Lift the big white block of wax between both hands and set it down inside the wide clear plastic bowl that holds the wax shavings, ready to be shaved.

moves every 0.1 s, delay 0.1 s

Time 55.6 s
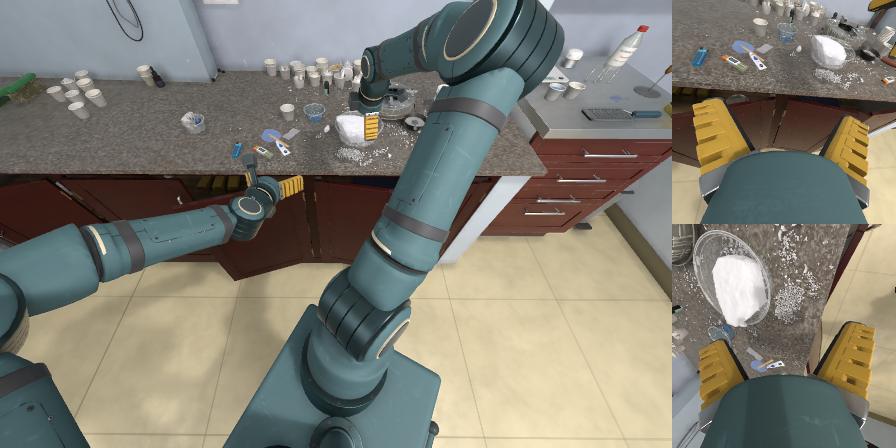C556 R523610423492594532522533408087e547530333 L464617370513536592599496487087e417557264

hold
hold
hold
hold
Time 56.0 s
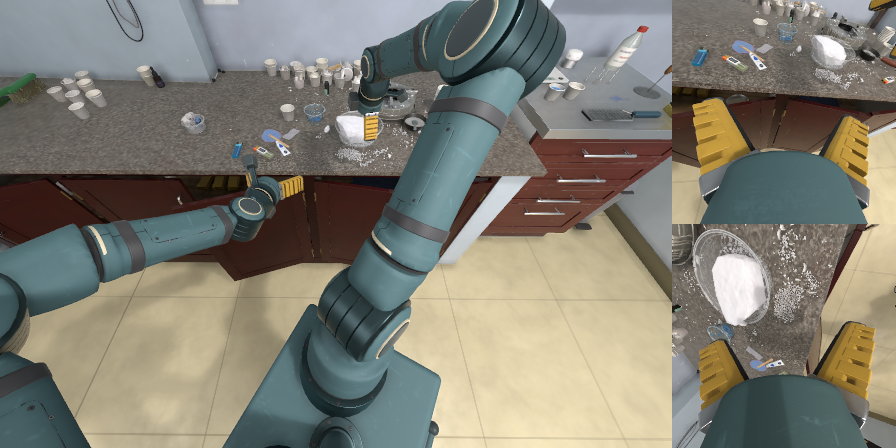C556 R523610423492594532522533408087e548530333 L464617370513536592599496487087e417557264

hold
hold
hold
hold
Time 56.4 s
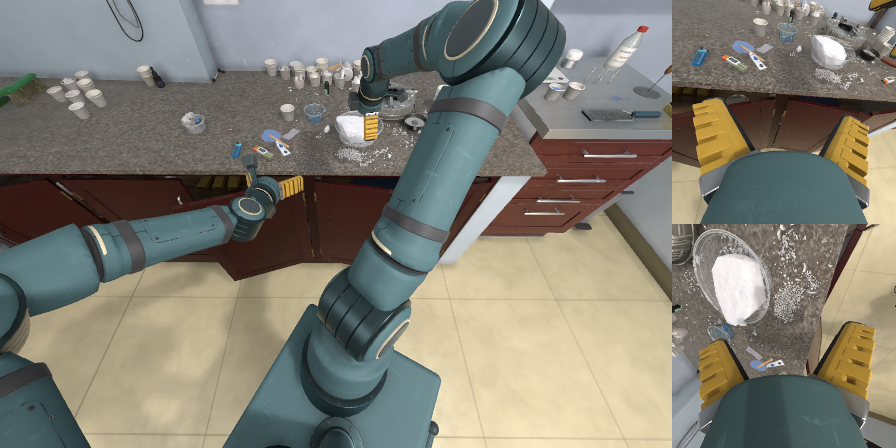C556 R523610423492594532522533408087e548530333 L464617370513536592599496487087e416557264

hold
hold
hold
hold
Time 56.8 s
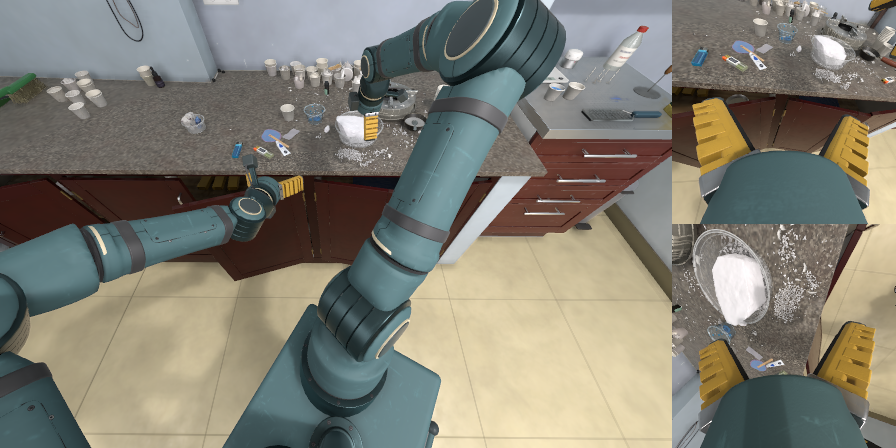C556 R523610423492594532522533408087e548530333 L464617370513536592599496487087e416557264

hold
hold
hold
hold
